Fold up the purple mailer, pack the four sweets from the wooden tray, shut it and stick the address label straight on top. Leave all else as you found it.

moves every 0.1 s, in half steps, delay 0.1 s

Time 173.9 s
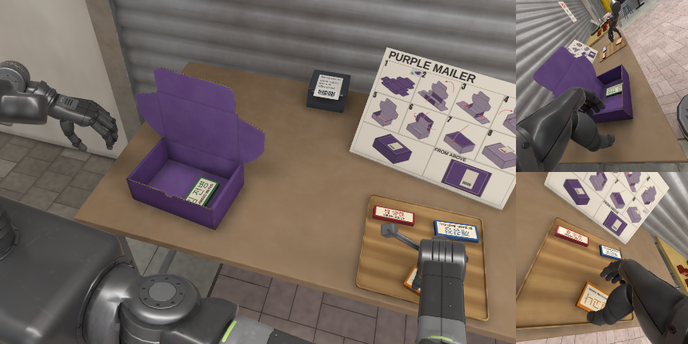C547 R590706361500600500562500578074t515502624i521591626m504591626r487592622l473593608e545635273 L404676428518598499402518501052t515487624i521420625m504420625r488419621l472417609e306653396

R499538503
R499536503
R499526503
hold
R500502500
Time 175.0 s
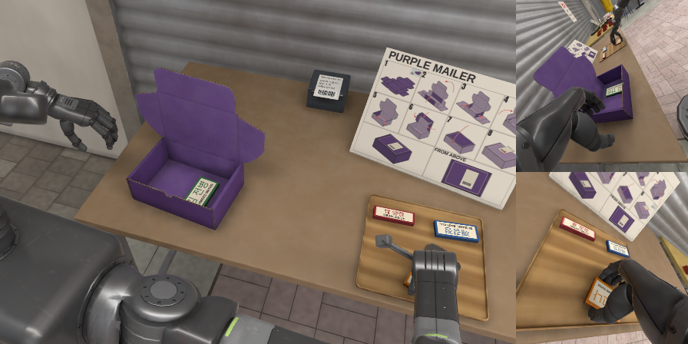C547 R590714361500600500562500579056t515511625i521582626m504581626r487583622l473582609e546636276 L404676428518598499402518501052t515487624i521420625m504420625r488419621l472417609e306653396

Rt501510499i500496499m500498499r500496500l500499500
Rt502528495i500490498m500496498r500497499
Rt503543488i499483496m501492497r500496499l500503500
Rt502542487i499480496m501489497r501494499
Rt502543486i499475495m501485497l500498500
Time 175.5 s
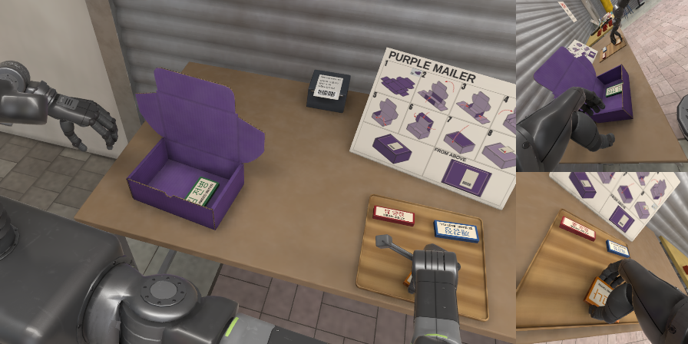C547 R590714361500600500562500579051t516514624i521581625m504580625r487579622l473579609e546636276 L404676428518598499402518501052t515487624i521420625m504420625r488419621l472417609e306653396

Rl500496500
hold
Ri500475495
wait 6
Rt500542486
R498490501
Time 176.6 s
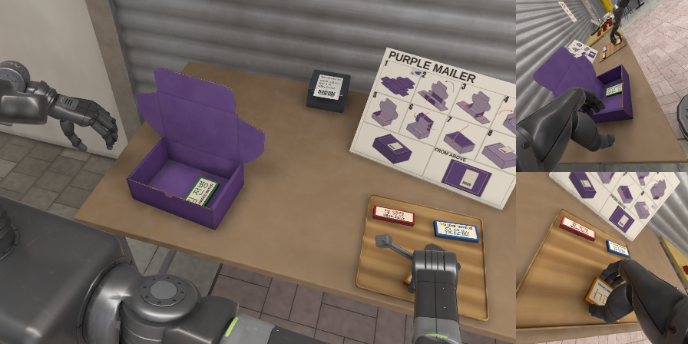C547 R590714361500600500562500579051t516515624i521580625m504580625r488579622l473575609e546636276 L404676428518598499402518501052t515487624i521420625m504420625r488419621l472417609e306653396

R498464501
R500436500
R499422498
R498428501
R498456501
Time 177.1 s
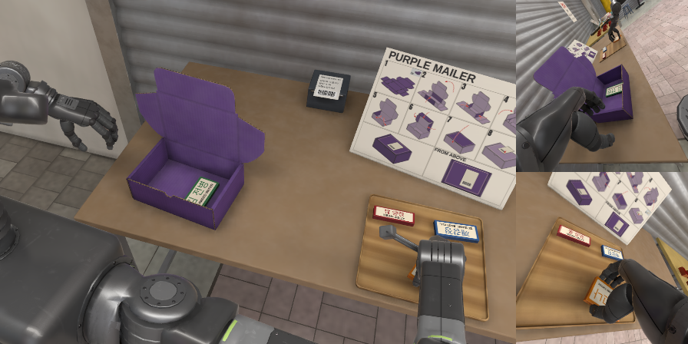C547 R590703361500600500562500579051t515515624i521580625m504580626r488579622l473575609e545634272 L404676428518598499402518501052t515487624i521420625m504420625r488419621l472417609e306653396

R498482501
hold
hold
R467480514500484500500
R434462529500468500500
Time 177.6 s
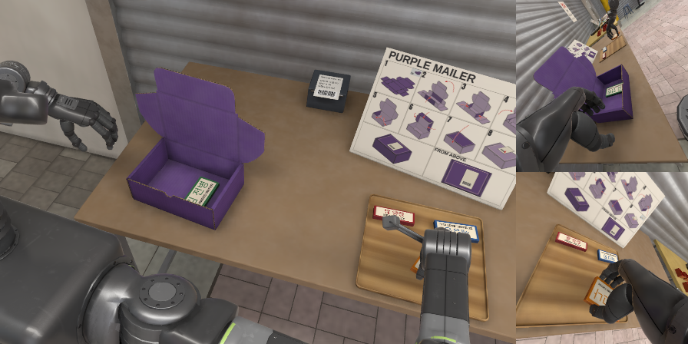C547 R590699362500600500561500579051t515515624i521580625m504580626r488579622l473575609e545634272 L404676428518598499402518501052t515487624i521420625m504420625r488419621l472417609e306653396

R412450539500458500500
R410452540500458500500
R413452541500458500500
R415456540500458500500
R410462540500458500500
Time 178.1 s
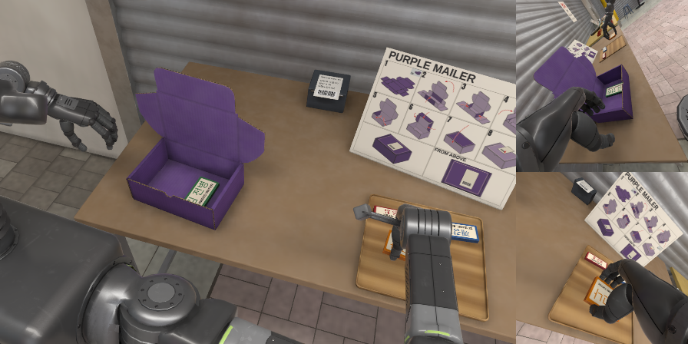C547 R570688371500600500531500595051t515515624i521580625m504580626r488579622l473575609e545633272 L404676428518598499402518501052t515487624i521420625m504420625r488419621l472417609e306653396

R406470541500458500500
R405480542500460500500
R405490542499460503500
R405494542501458502500
R403498543500458500500
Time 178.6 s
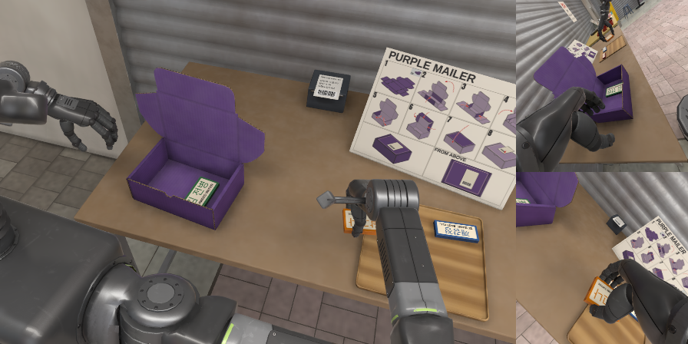C547 R547683381500600500496500600051t515515624i521580625m504580626r488579622l473575609e548636281 L404676428518598499402518501052t515487624i521420625m504420625r488419621l472417609e306653396

R403498543500458500500e515510556
R403498543500460500500
R405496542500460500500
R405498542501458502500
R405498542501458502500
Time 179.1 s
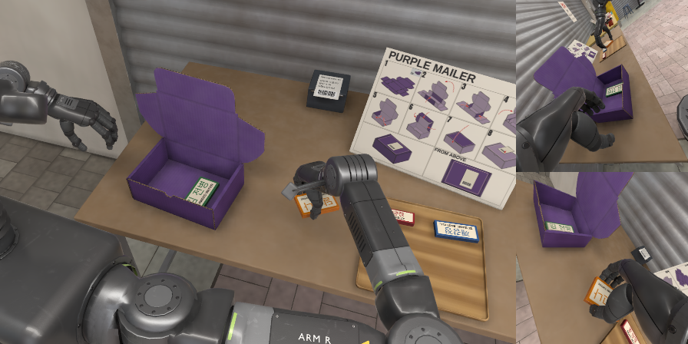C547 R523683391501600500461500592051t515515624i521580625m504580626r488579622l473575609e550639296 L404676428518598499402518501052t515487624i521420625m504420625r488419621l472417609e306653396

R405498542500460500500
R402498541500460500500
R405498542500458500500e491510591
R405498542501458502500e485508593
R404498540501458502500e479506598
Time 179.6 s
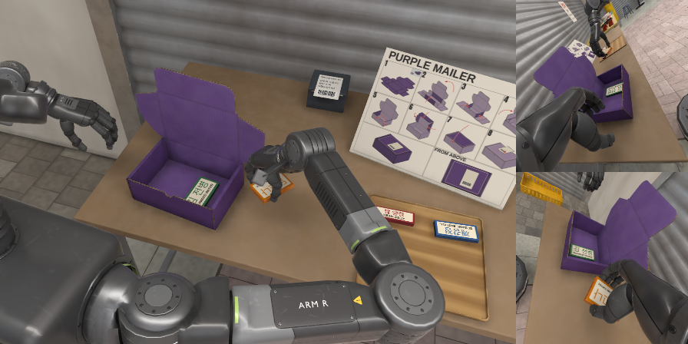C547 R500683402500600500431500573051t515515624i521580625m504580626r488579622l473575609e549642318 L404676428518598499402518501052t515487624i521420625m504420625r488419621l472417609e306653396

R403498543501460502500
R405502542502460499500
R403506544502462499500
R402508545500468500500
R397510549500480500500
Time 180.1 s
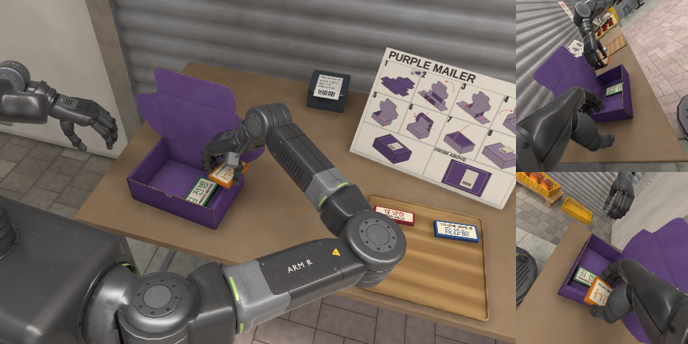C547 R476684413500600500411500545051t515515624i521580625m504580626r488579622l473575609e539646343 L404676428518598499402518501052t515487624i521420625m504420625r488419621l472417609e306653396

R395512550e440504586
R393516550e434502582
R398524548e433506572
R420552543e441526554
R448584532e454542532
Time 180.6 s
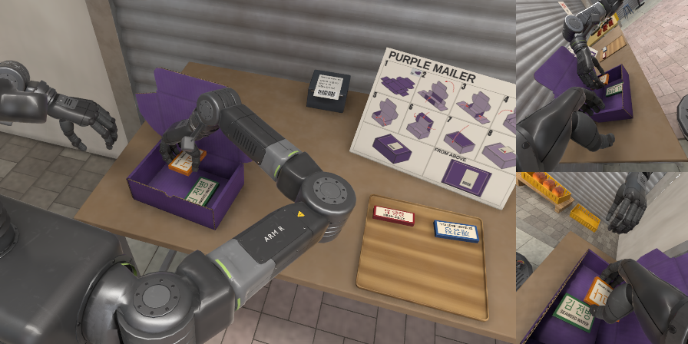C547 R450689426501600499408501540051t515515624i521580625m504580626r488579622l473575609e523648362 L404676428518598499402518501052t515487624i521420625m504420625r488419621l472417609e306653396

R478608521e469556514
R494610513e479556501
R501582504
R500544500
R500516500
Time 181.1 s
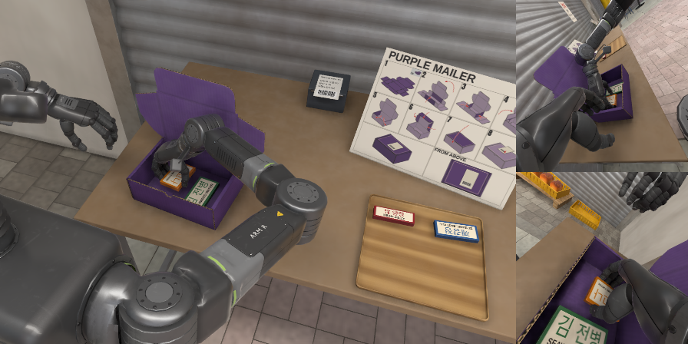C547 R446712430500600499408501540051t515515624i521580625m504580626r488579622l473575609e518659364 L404677428518598499402518501052t515487624i521420625m504420625r488419621l472417609e306653396

R501514497t500533491i500481497m500488497r500495499
Rt500511499i500494500m500496500r500498500
R503504497t500499500i500501500m500501500r500501500l500501500
Ri500501500l500502500
Rt500500499i500502500m500502500r500502500l500503500
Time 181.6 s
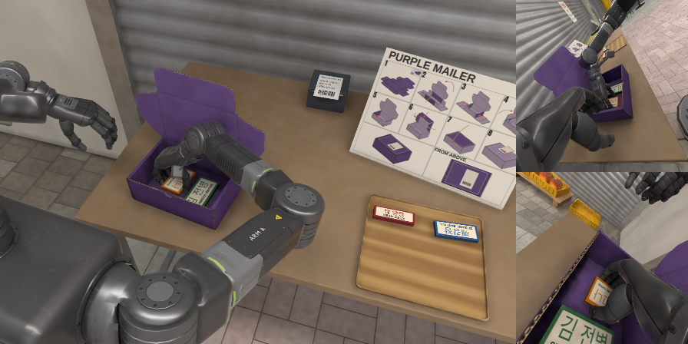C547 R445714430500600500408500540055t515511625i521581625m504581626r488580622l473575609e518660363 L404676428518598499402518501052t515487624i521420625m504420625r488419621l472417609e306653396

Rt500499500i500502500m500503500r500503500l500503500
Rt500495500i500506500m500506500r500506500l500507500
Rt500491500i500508500m500511500r500508500l500511500
Rt500495500i500505500m500511500r500504500
Rt500499500i500501500m500508500
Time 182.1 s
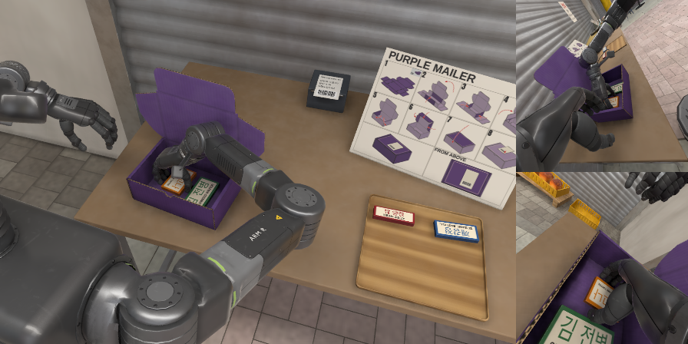C547 R446714430500600500408500540071t515504624i521590626m504591625r487588622l472588609e518660363 L404677428518598499402518501052t515487624i521420625m504420625r488419621l472417609e306653396

Ri500498500l500501500
Rt500502500m500502499
Rm500501500
Rm500498500
Rm500495500
hold
Rm500495500
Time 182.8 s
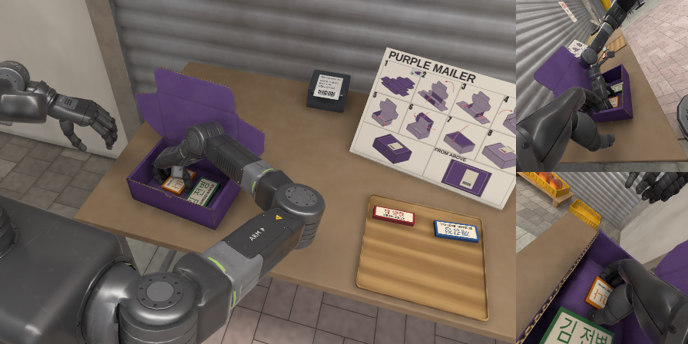C547 R446715430500600500408500540068t515506624i521588626m504591625r487588622l473589609e518660363 L404677428518598499402518501052t515487624i521420625m504420625r488419621l472417609e306653396

Rt500508500i499496500m500499500
Rt500514500i499493500m500498500
Rt500512500
R503498497t500493500i500503500
Rt500490500i501504500
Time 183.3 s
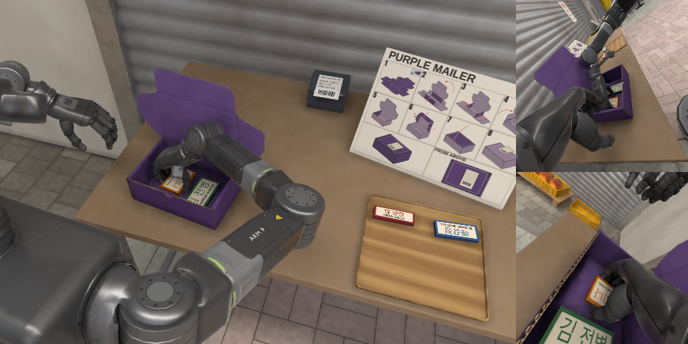C547 R446714430500600500408500540058t515513625i521585626m504588625r487588622l473589609e518660363 L404676428518598499402518501052t515487624i521420625m504420625r488419621l472417609e306653396

Rt500489500i501504500
Rt500497500i500501500
Rt500501500
hold
R501498497
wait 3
R502472495
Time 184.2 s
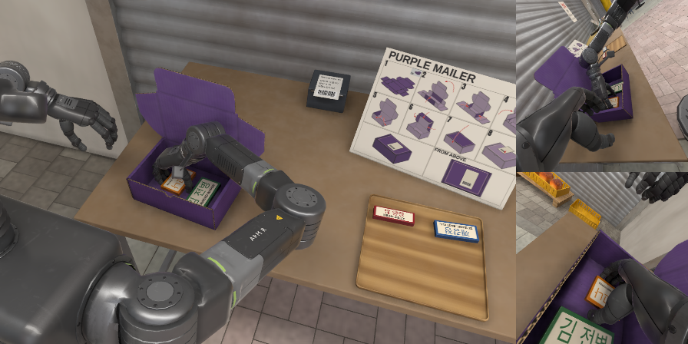C547 R446714430500600500408500540067t515506625i521588626m504588625r487588622l473589609e518660363 L404677428518598499402518501052t515487624i521420625m504420625r488419621l472417609e306653396

R504428492t500501500
R505388490
R504374488e518438502
R525398476500506500500t500498500i500502500m500502501r500502499l500503499e531442486
R562436460500516496500
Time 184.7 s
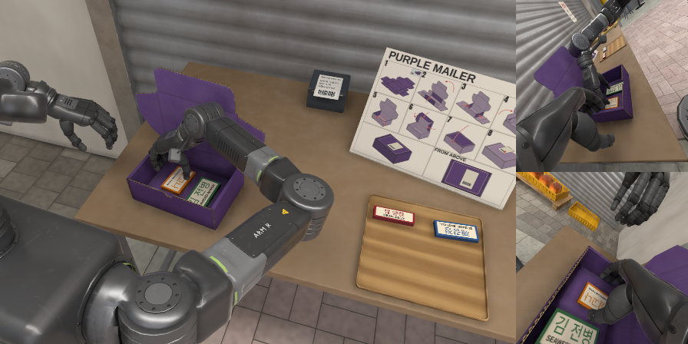C547 R447694428500600501409500540067t515506625i521588626m504588625r487588622l473589609e523648363 L404676428518598499402518501052t515487624i521420625m504420625r488419621l472417609e306653396

R593470446502524493500m500501500
R604482442504526492500
R604482442505526492500
R602482443505526492500e561476407
R604484446503526490500
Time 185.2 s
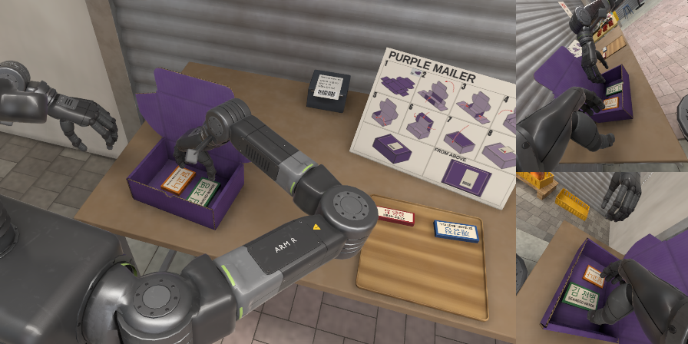C547 R470687416507600503419503558070t515505625i521589626m504589625r487590621l473592608e540643342 L404676428518598499402518501052t515487624i521420625m504420625r488419621l472417609e306653396

R609488453503526490500
R614492462503526490500
R615496472504526492500
R616498478504526492500
R617500482503526490500e516488428
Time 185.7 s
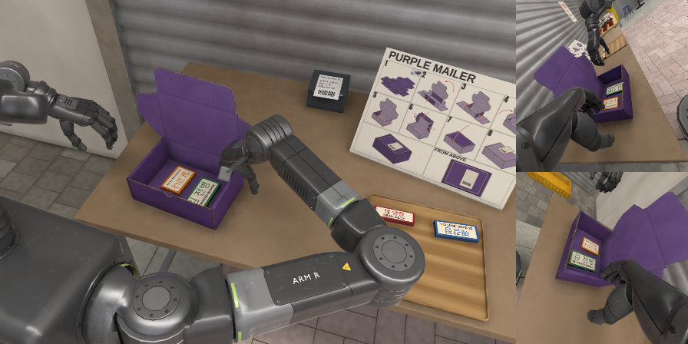C547 R497685406514599504434506575070t515505625i521589626m504589625r487590621l473592608e549641320 L404676428518598499402518501052t515487624i521420625m504420625r488419621l472417609e306653396

R617500482503526490500
R617498482505528490500
R615500483505528492500
R616500485505526492500
R618500484503526490500
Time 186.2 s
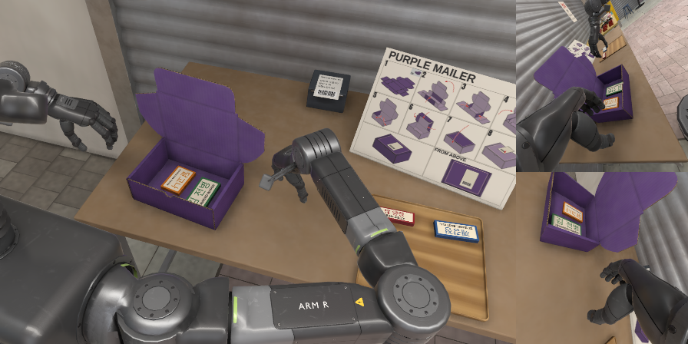C547 R526685402522597504454507588070t515505625i521589626m504589625r487590621l473592608e551639305 L404676428518598499402518501052t515487624i521420625m504420625r488419621l472417609e306653396

R615500483503526490500
R617500482505528490500
R617498482505528492500
R616498485505526490500
R616500485505526490500e500492487
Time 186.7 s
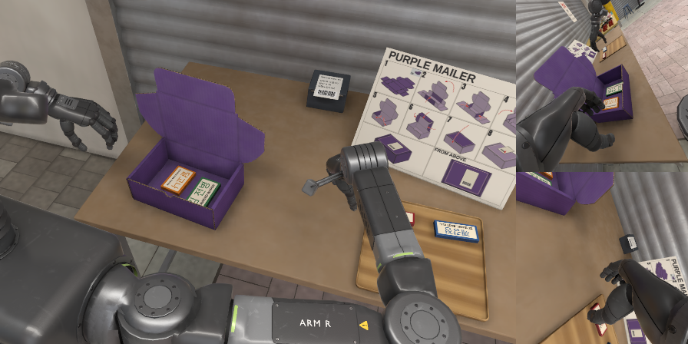C547 R556685398530596501476507597070t515505625i521589626m504589625r487590621l473592608e551639297 L404676428518598499402518501052t515487624i521420625m504420625r488419621l472417609e306653396

R615500483505526490500
R617498482505528490500
R615500483505526492500
R616500485505526492500
R616498485505526490500
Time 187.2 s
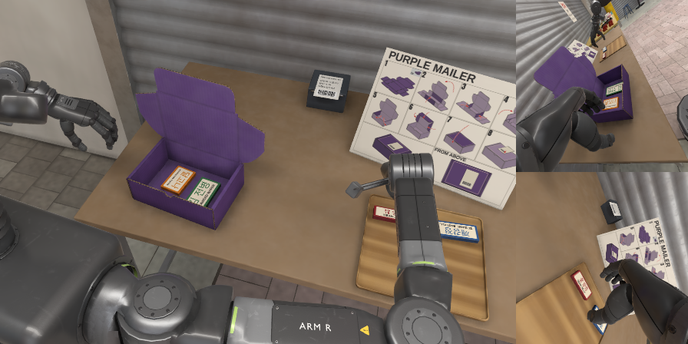C547 R585686394536593497498504600070t515505625i521589626m504589625r487590621l473592608e551638297 L404676428518598499402518501052t515487624i521420625m504420625r488419621l472417609e306653396

R616498485505528490500
R614502485503524490500
R616506485504518492500
R597528492502510495500e501510553
R569562502e494520553
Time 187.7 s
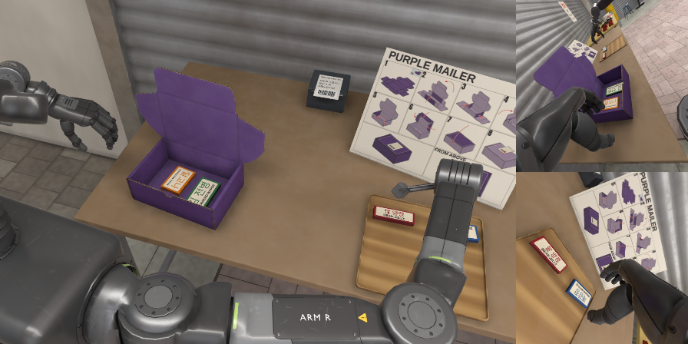C547 R614687391541591492518500598070t515505625i521589626m504589625r487590621l473592608e551641306 L404676428518598499402518501052t515487624i521420625m504420625r488419621l472417609e306653396

R538566509e493524545
R513542506
hold
hold
hold
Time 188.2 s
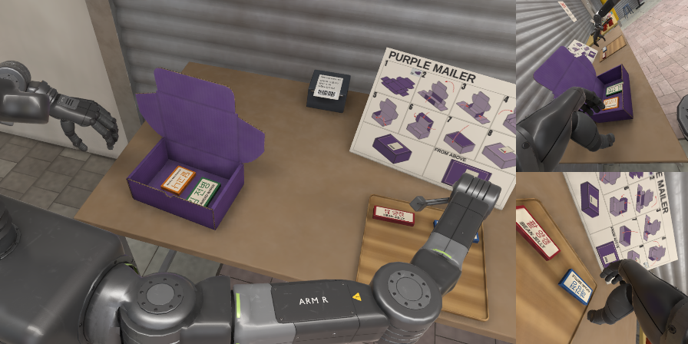C547 R621697392541591492518500598070t515505625i521589626m504589625r487590621l473592608e550644312 L404676428518598499402518501052t515487624i521420625m504420625r488419621l472417609e306653396

hold
hold
R496498501
hold
R496496501
hold
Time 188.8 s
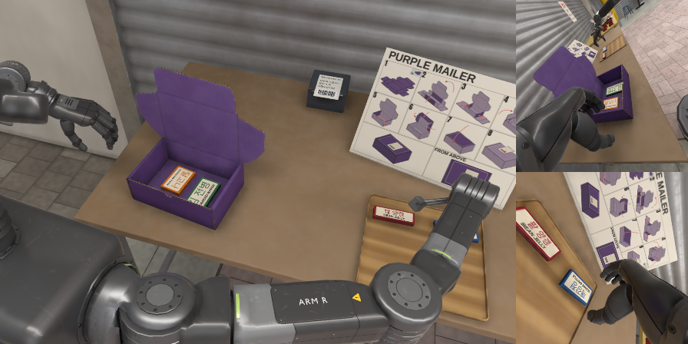C547 R621697392542591492518500598070t515505625i521589626m504589625r487590621l473592608e550644312 L404676428518598499402518501052t515487624i521420625m504420625r488419621l472417609e306653396

hold
hold
R497522503i500501500r500497500l500497501
R496548508t500508500i500497500m500498500
R495566510t500501500i500499500l500499500
R495564510t500505500i500498500m500498500l500499500
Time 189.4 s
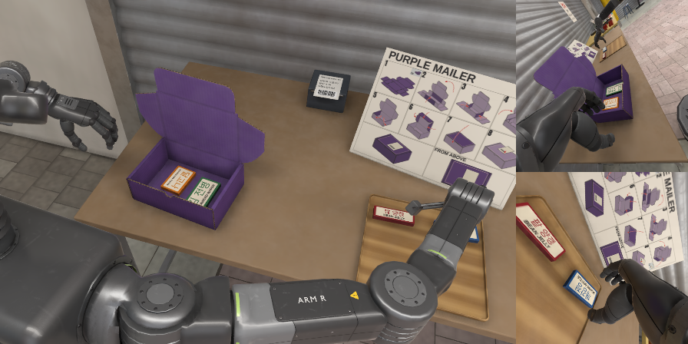C547 R621705393541591492518500598065t515509625i521588626m504588625r487587621l473589609e549647315 L404676428518598499402518501052t515487624i521420625m504420625r488419621l472417609e306653396

R496554506t501516499i500491500m500494500
R498538501t500501500i500499500m500499500
R499518498t500494500i500501500
hold
Ri501503500
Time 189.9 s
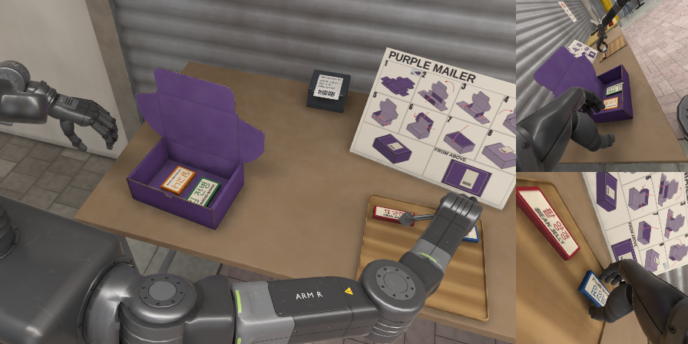C547 R620713394542591493518499598062t515509625i520584626m504586625r487587621l473588609e548651318 L404676428518598499402518501052t515487624i521420625m504420625r488419621l472417609e306653396

Rt500502500i501498500m500497500r500497500l500497500
Rt500509500i501492500m500491500r500491500l500491500
Rt500511500i501488500m500488500r500488500l500488500
Rt500511500m500488500r500488500l500489500
R499504496t500510500i501488500m500489500r500488500l500490500
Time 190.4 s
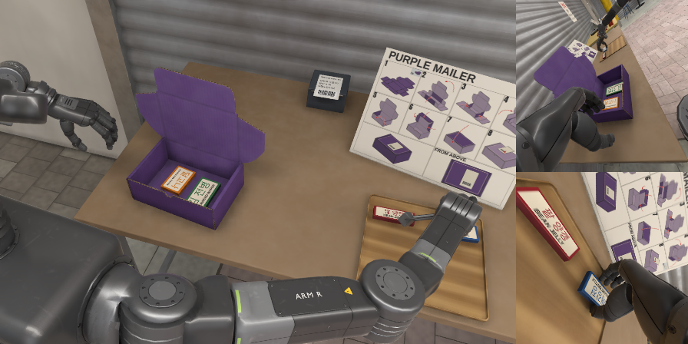C547 R620713395542591493518499598043t515518625i521577626m504574625r487575621l473576609e548651318 L404676428518598499402518500052t515487624i521420625m504420625r488419621l472417609e306653396

Rt500499500i500495500m500499500r500495500l500496500
Rt501514496i500493498m500497498
Rt502531490i500486496m500493496
Rt504541484i500479494m500489496
Rt503537486i500478494m501488496
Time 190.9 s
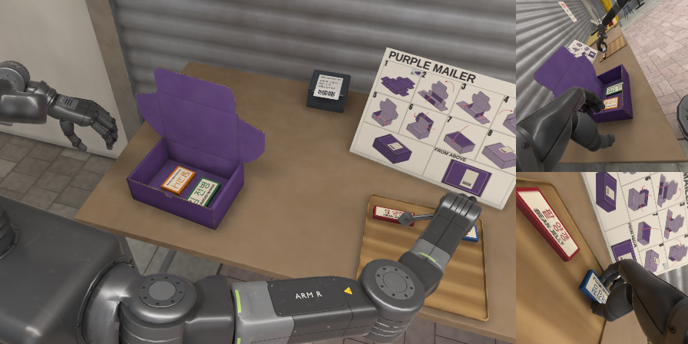C547 R620713395542591493518499598038t516523624i521576625m504574624r487570621l473572609e548651318 L404676428518598499402518501052t515487624i521420625m504420625r488419621l472417609e306653396

Rt503537486i500475494m501485497r500498500l500498500
hold
R499504496
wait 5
R499500496
R499476496
R499446496
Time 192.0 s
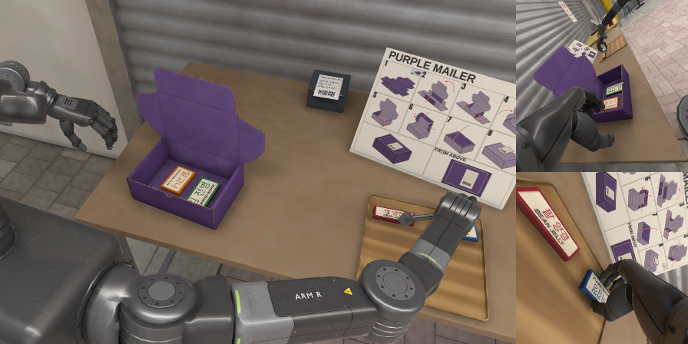C547 R620713395542590493518499598037t516523624i522576626m504574625r487568621l473570609e548651317 L404676428518598499402518501052t515487624i521420625m504420625r488419621l472417609e306653396

R499422498t503534488i498476494m500486496
R497422499t502526492i498480495m500488496
R497446499t502525493i499481496
hold
R499494498m501489497
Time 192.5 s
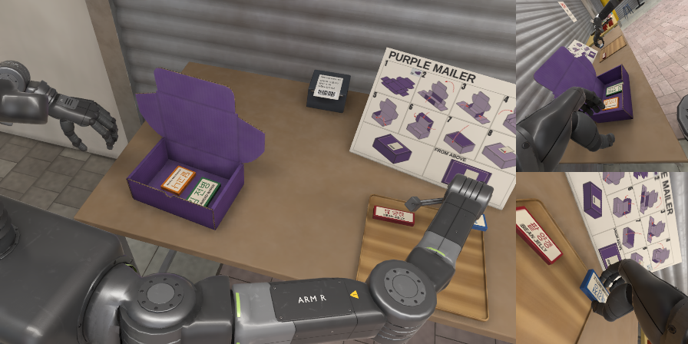C547 R620699394542591492518500598038t515522624i521576626m504573625r487568621l473570609e549645315 L404676428518598499402518501052t515487624i521420625m504420625r488419621l472417609e306653396

hold
hold
hold
hold
R497496497
Re501492497
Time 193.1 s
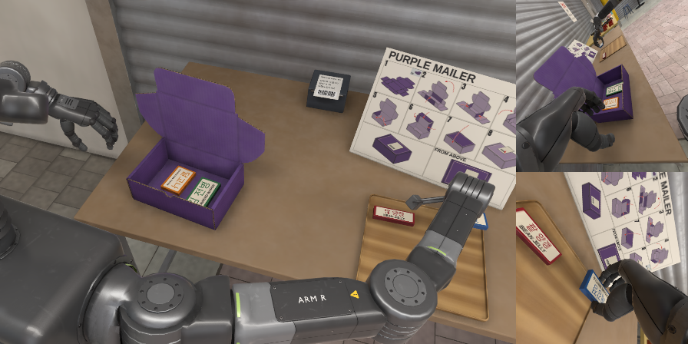C547 R620699394542591492518500598038t515521624i521575626m504573626r487568621l473570609e549645314 L404676428518598499402518501052t515487624i521420625m504420625r488419621l472417609e306653396

hold
hold
hold
R456478502500486500500
R412460505500472500500
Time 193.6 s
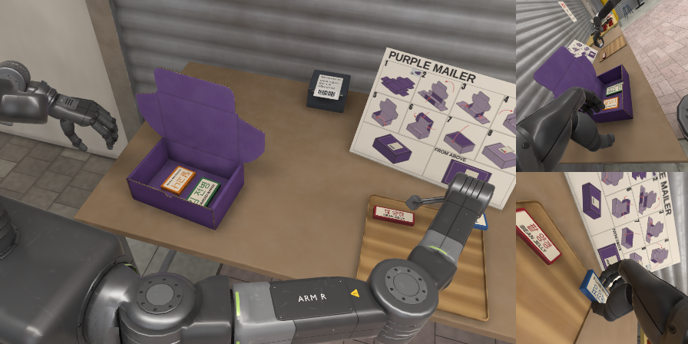C547 R620699394542591492518500598038t515521624i521575626m504573626r487568621l473570609e550644312 L404676428518598499402518501052t515487624i521420625m504420625r488419621l472417609e306653396

R385446506500464500500
R381448506500464500500t503531490i499480495m500489496
R384452509500464500500t504535488i499478494m500487496
R384454509500462500500t504538485i499476493m500486495
R382460510501462502500
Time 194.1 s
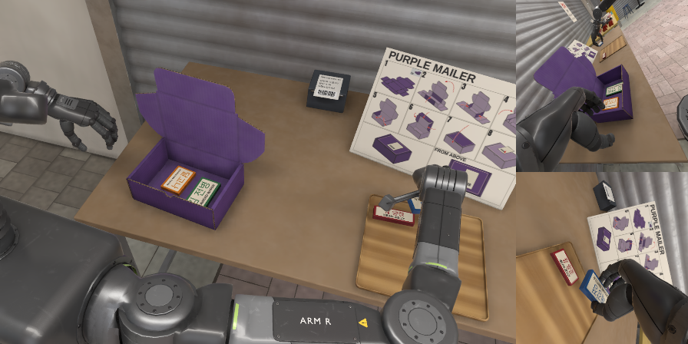C547 R593688396543590505489500599037t516522624i521575626m504573626r487568621l473570609e551640297 L404676428518598499402518501052t515487624i521420625m504420625r488419621l472417609e306653396

R378468509501462502500i499475493
R378480509498464501500
R378490511498464501500
R376494512499462503500e500494496
R378496511501462502500e501492502
